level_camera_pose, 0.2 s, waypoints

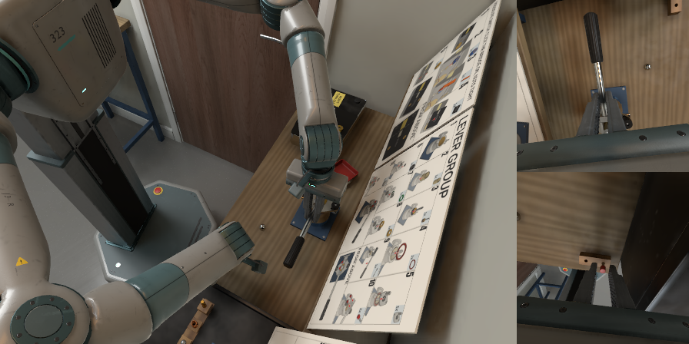R -129 857 289, -30 94 16, -48 0 -88, 24. L 138 776 390, 6 99 -11, -88 10 47, 13. Base. Camera 903, 0 83 56, 100 0 0
R468714322470594516452500412024 L534694348506599489412510547013 B500500500

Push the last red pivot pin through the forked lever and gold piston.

R468714322470594517452500412000 L534694348506599489412510547000
